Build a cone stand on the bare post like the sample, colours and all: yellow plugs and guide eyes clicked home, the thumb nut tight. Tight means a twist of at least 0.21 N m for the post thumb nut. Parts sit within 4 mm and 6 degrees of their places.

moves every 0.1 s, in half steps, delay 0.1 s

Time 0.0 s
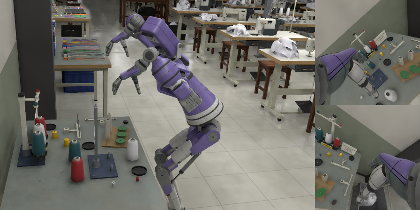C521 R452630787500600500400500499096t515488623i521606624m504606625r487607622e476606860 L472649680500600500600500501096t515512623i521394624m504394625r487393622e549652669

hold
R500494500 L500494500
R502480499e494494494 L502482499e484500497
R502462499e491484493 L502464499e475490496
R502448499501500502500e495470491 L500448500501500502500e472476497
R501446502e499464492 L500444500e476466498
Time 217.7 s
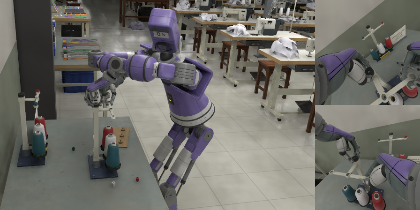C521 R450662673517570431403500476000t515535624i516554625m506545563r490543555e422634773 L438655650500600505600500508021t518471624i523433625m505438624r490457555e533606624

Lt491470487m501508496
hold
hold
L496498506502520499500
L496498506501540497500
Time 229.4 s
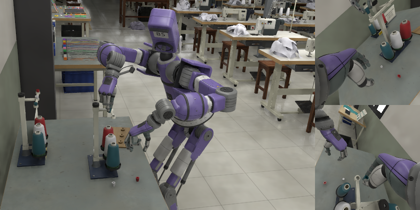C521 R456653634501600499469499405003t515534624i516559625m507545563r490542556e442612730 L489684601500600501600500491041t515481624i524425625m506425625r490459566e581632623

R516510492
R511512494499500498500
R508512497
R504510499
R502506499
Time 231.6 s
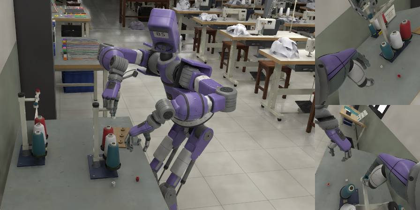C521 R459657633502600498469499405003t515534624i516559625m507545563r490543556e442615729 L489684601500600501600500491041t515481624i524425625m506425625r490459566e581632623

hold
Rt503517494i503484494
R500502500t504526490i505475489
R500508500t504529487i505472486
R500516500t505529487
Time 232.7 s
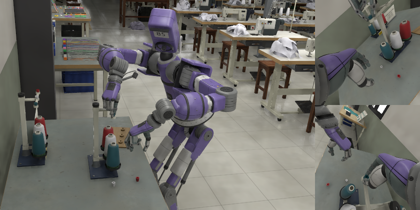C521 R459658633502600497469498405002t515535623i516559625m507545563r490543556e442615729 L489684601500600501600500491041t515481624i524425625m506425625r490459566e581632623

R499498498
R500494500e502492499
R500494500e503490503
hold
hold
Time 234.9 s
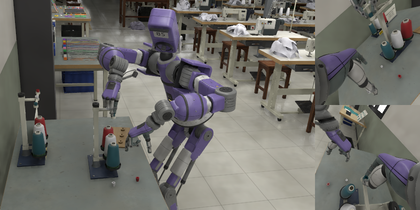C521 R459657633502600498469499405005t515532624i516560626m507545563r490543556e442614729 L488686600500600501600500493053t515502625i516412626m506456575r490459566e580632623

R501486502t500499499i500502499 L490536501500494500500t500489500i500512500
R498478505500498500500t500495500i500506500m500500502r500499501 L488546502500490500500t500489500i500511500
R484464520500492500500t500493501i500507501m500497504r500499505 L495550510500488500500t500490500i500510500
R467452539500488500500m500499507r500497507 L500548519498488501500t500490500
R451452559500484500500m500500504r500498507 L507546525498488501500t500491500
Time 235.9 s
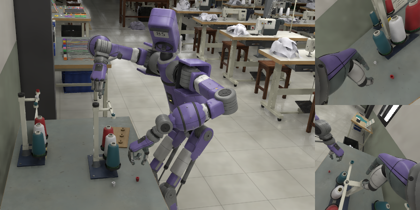C521 R441644656501600499492499400015t515525624i516568626m507543571r490540566e429613753 L490708611500600500599500512017t515477624i516432625m507456573r490460565e583634624

R435530580503480501500m500500502 L510544528500490500500
R438540577503480501500m499500502 L506544523500490500500m500500501
R442550571502478499500 L501538516500490500500
R445560568500478500500m500501502e486542564 L498530513
R451566561501480502500 L496524508500496500500
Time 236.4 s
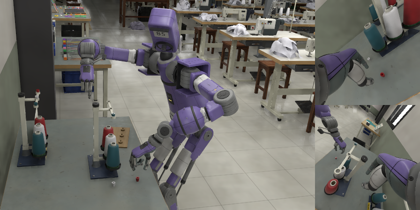C521 R425654675501600499511499401015t515525624i516568626m506543573r490540566e423624771 L491718617500600500598500520021t515479625i515428625m506456574r490460566e581636624

R458566555501482502500m500501501 L498518507500496500500
R471554538502486499500 L499510503
R482540521502490499500
R494520506
hold
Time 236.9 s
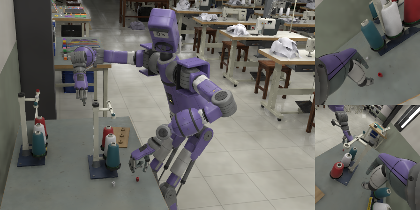C521 R418667684500600500522500402015t515525624i516568626m506544574r490540566e422632778 L491721618500600500598500521022t515479625i515428625m506456574r490460566e580637623

hold
hold
R500500500 L498522507t500493500i500504500
L499542515
L497556522t500493500i500504500
L495550521t500494500i500504500e469510490
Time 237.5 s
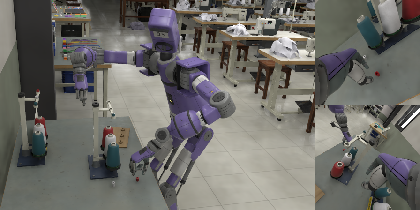C521 R418667684500600500522500402015t515525624i516568626m506544574r490540566e422632778 L491728620500600500598500521013t515472625i515431625m506456574r490460566e577638622

L495540517t500495500i500504500
L498526511t500495500i500504500
L501514508t500495500i500504500
Lt500495500i500504500
L500500500t500495500i500504500
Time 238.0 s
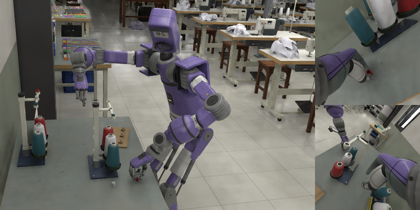C521 R418667684500600500522500402015t515525624i516568626m506544574r490540566e422632778 L490734623500600500598500521004t515465625i515436625m506456574r490460566e573640621

Lt500498499i500501500
Lt501493497i501506498m500500499r500500499
Lt502488495i502512496m500500497r500500497
Lt501486495i502514495
Lm500500497r500500497
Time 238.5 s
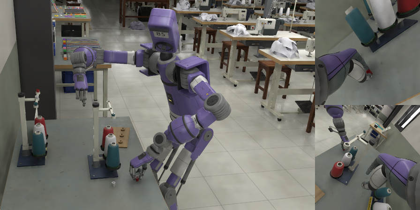C521 R418667684500600500522500402015t515525624i516568626m506544574r490540566e422632778 L490734623500600500598500521001t515463624i516438625m506456572r490460564e573640621

L500498500m500500497r500500497
L497484497m500500497
L492468490500502500500m500500497r500500497
L476450474500508500500
L457438456500514500500t502487495m500500497r500499497
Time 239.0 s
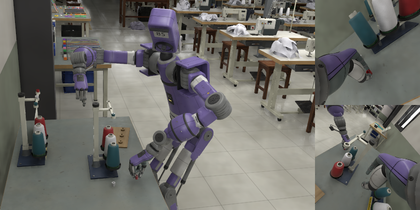C521 R418666684500600500522500402015t515525624i516568626m506544574r490540566e422632778 L488728620500600500598500519001t514464624i516438625m507456568r490460559e574638621

L440430444500516500500
L434428445500516500500
L432428450500516500500m500500497r500499498
L429422455500516500500
L429418467500516500500
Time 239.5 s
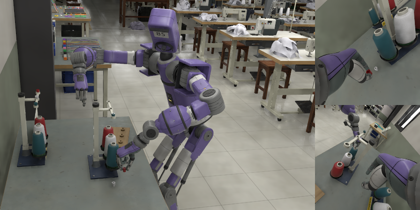C521 R418667684500600500522500402015t515525624i516568626m506544574r490540566e422632778 L472710607500600500600500505001t515464624i516438625m507456564r490458556e563632618

L431412479500516500500m500499499r500499499
L437408494500516500500
L439402508500518500500
L447404523500516500500
L450402532500516500500e458464502
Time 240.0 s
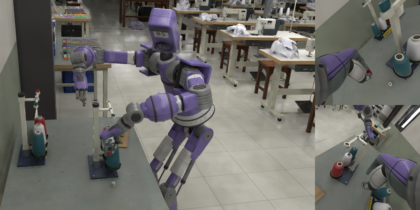C521 R418667684500600500522500402015t515525624i516568626m506544574r490540566e422632778 L454683607500600500599500489002t515464624i516438625m507455563r490457555e551627617

L455404541500516500500e461460505
L460406550500516500500e464464506
L465410557500516500500e465464508
L468412566500518500500e465462510
L472418571500516500500e468462511
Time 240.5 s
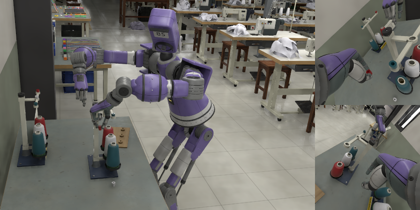C521 R418667684500600500522500402015t515525624i516568626m506544574r490540566e422632778 L446662619500600500597500476002t515464624i516438625m507455563r490457555e542617619

L477420580500516500500e470462512
L483430584500516500500e475466513
L490438592502516499500e479466514
L497450602502518499500
L503464607500518500500
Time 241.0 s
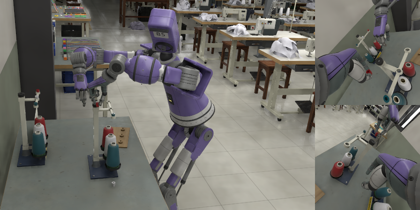C521 R418666684500600500522500402015t515525624i516568626m506544574r490540566e422631778 L442644645500600500592500461002t515464624i516438625m507455563r490457555e536608622

L510486609500516500500
L515500611500516500500e491480510
L520524599502516499500
L521542586502514499500
L515546556502512499500
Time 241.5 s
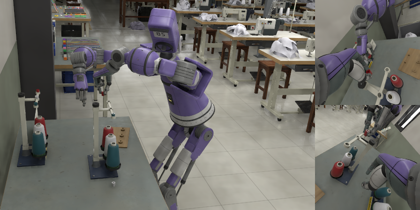C521 R418667684500600500522500402015t515525624i516568626m506544574r490540566e422632778 L446647668500600500586500450002t515464624i516438625m507455563r490457555e533605624

L509538526502508499500
L503522508
hold
L500500500t503487496
hold
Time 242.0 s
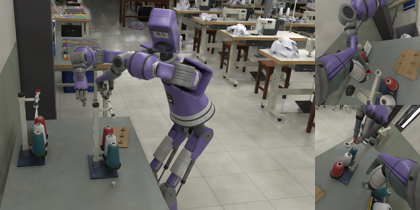C521 R418666684500600500522500402015t515525624i516568626m506544574r490540566e422632778 L447652672501600500585500447002t515464624i516438625m507455563r490457555e532607623

L500500500
hold
hold
L507502508503500501500
L516506516508500504500
